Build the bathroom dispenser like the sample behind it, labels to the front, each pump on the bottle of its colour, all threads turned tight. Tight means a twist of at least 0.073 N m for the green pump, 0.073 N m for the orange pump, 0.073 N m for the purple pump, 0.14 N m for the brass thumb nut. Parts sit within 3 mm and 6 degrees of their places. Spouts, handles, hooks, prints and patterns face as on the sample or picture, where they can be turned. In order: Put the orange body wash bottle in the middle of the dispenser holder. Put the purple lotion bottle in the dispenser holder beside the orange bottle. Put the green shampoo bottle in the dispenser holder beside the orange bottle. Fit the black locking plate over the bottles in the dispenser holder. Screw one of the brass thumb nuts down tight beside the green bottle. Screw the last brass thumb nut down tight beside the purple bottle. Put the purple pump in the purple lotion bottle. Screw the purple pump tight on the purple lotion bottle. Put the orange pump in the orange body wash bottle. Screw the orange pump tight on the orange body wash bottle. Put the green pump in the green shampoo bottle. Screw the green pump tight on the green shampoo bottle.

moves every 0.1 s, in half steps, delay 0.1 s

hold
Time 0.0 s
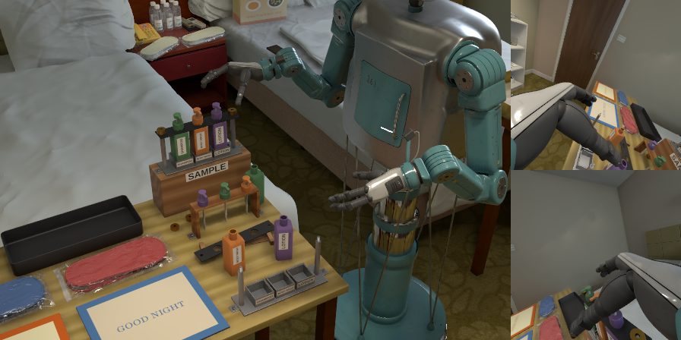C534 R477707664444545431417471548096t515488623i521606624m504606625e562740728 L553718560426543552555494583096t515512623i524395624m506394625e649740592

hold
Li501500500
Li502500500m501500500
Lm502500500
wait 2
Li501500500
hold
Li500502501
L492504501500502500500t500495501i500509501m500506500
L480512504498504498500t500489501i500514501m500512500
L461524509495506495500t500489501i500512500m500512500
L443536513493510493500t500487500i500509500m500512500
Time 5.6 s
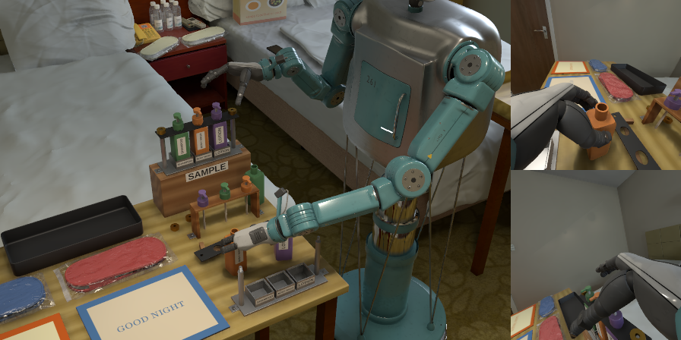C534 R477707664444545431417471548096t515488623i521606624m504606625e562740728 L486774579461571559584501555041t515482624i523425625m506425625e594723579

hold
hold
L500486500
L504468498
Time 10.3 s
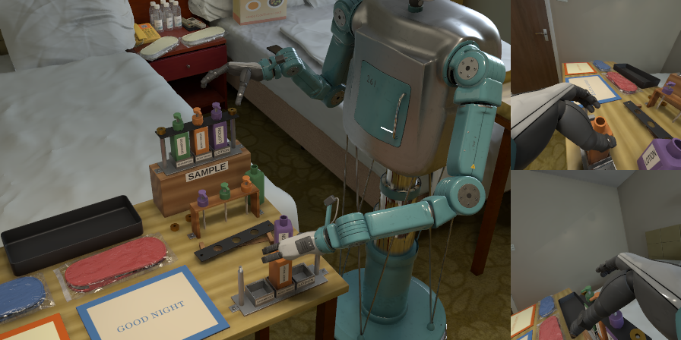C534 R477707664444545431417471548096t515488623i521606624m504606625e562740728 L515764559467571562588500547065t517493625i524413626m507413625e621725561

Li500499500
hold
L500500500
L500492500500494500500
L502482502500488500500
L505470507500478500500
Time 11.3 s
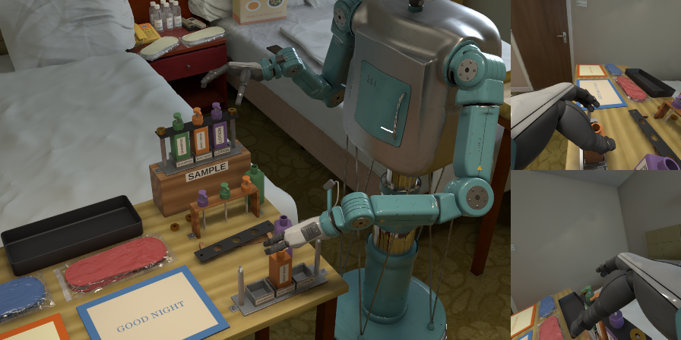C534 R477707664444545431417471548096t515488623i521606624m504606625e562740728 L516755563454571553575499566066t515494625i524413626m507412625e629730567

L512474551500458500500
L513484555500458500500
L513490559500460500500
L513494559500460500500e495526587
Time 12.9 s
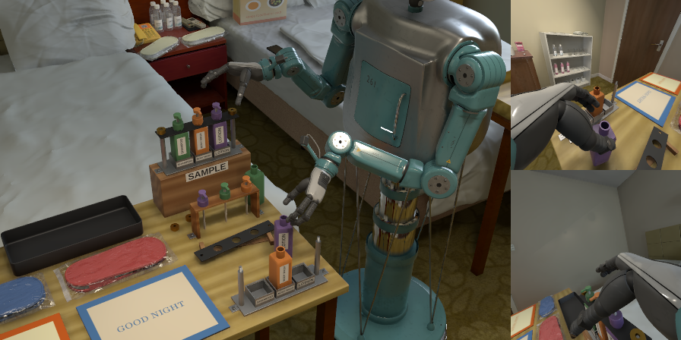C534 R477707664444545431417471548096t515488623i521606624m504606625e562740728 L523760594430571492488500599066t515494625i524413626m507412625e622741604

hold
hold
L498512498
L494524497
L492540497
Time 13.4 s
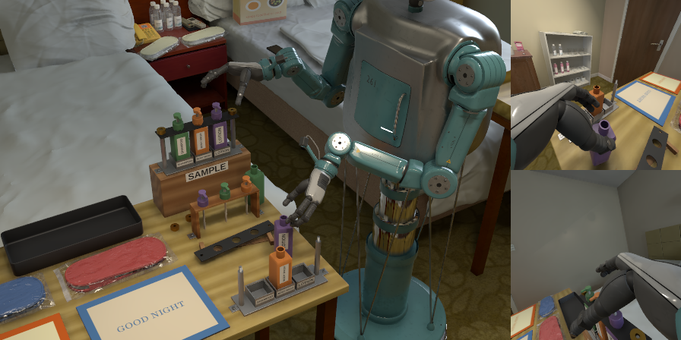C534 R477707664444545431417471548096t515488623i521606624m504606625e562740728 L522762593430571492488500599066t515494625i524413626m507412625e622741604

L490548497500498500500
L492548499
L492538499
L494528501
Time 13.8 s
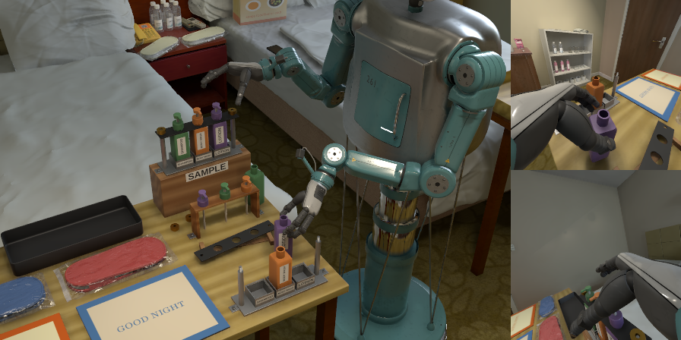C534 R477707664444546431417471548096t515488623i521606624m504606625e562740728 L520771593430571491488500599066t515494625i524413626m507412625e622741605

L496520500
hold
L500504498
hold
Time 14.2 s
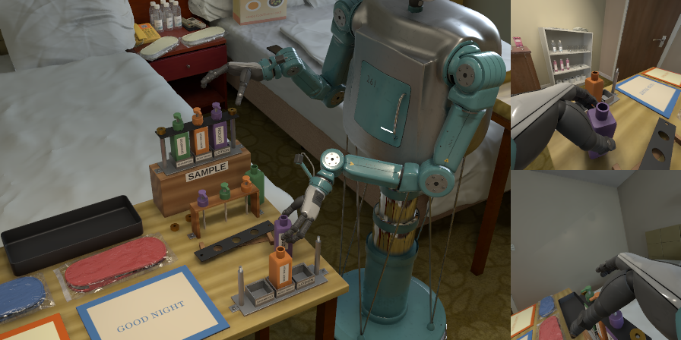C534 R477707664444545431417471548096t515488623i521606624m504606625e562740728 L520774593430571491488500599066t515494625i524413626m507412625e621741605

hold
hold
Lt500495500i500504500m500506500
Lt500490500i500510500m500511500
Lt500489500i500511500m500512500
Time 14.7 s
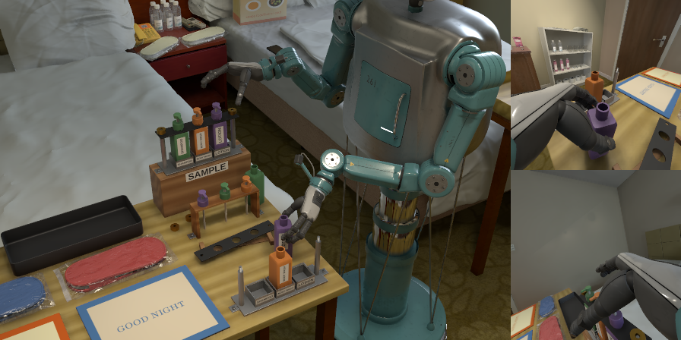C534 R477707664444545431417471548096t515488623i521606624m504606625e562740728 L520774593430571491488500599061t515492625i524415626m507415625e621741605

Lt500489500i500511500m500507500
Lt500497500i500506500m500505500
Li500502500m500502500
Lt500491499i499505499m500505499
Lt501482496i499508498m500508497
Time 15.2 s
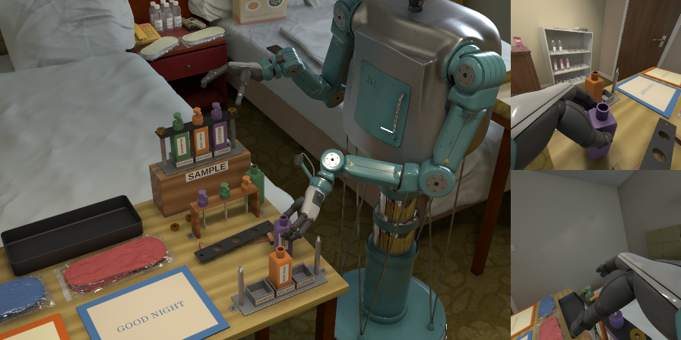C534 R477707664444545431417471548096t515488623i521606624m504606625e562740728 L520774593430571491488500599043t515484625i524426626m507425625e621741605

Lt501479496i499509498m499509497
Lt502478495i499512498m499512497
hold
hold
L500484502m500511497
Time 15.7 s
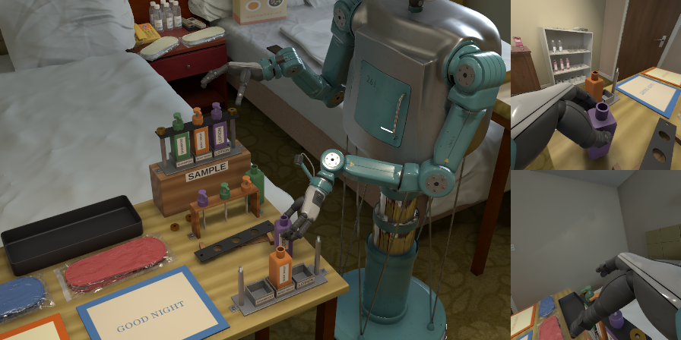C534 R477707664444545431417471548096t515488623i521606624m504606625e562740728 L520774593430571491488500599041t516483624i524426626m506426625e621741605

L500464502e497498494
L500438500500494500500t501480496m500510497e487496495
L502418496500488500500e474494485
L506404485500484500500i499510498e470492484
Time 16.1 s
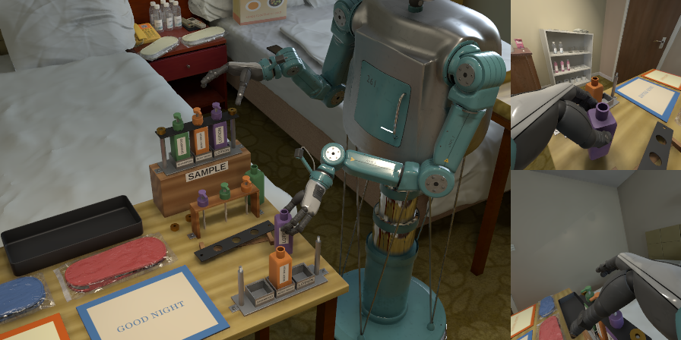C534 R477707664444545431417471548096t515488623i521606624m504606625e562740728 L520765593430571490485500599041t515483624i524427626m506426625e618741604

L512402466498484500500t501481496e472492485
L520412447500482500500m500509498e482494484
L528426430500482500500t501482497e489494475
L534446415500482500500e500496468
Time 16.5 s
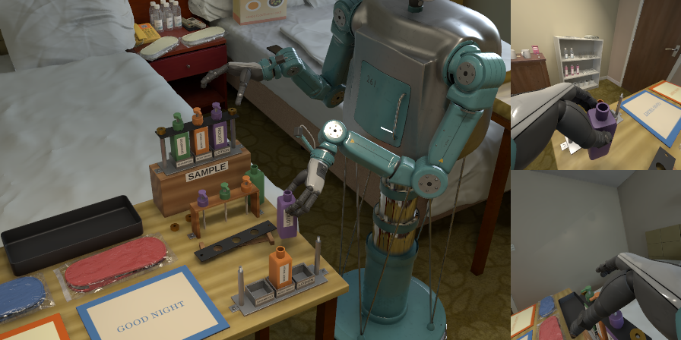C534 R477707664444545431417471548096t515488623i521606624m504606625e562740728 L522748587431571482475500597041t515483624i524427626m507426625e615739601

L535472411500482500500e512498466
L528524430498482500500i499509498e522502479
L517570458498482500500t501483497e526506497
L508592481500484500500e520508512
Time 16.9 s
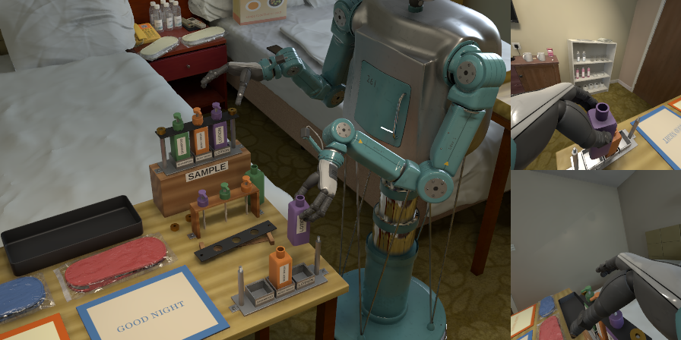C534 R477707664444545431417471548096t515488623i521606624m504606625e562740728 L529745569435571473461500592041t515483624i524427626m507427625e618739596

L503588496500486500500m499508498e508506517
L500566502500490500500
L500544502500494500500
L500520500
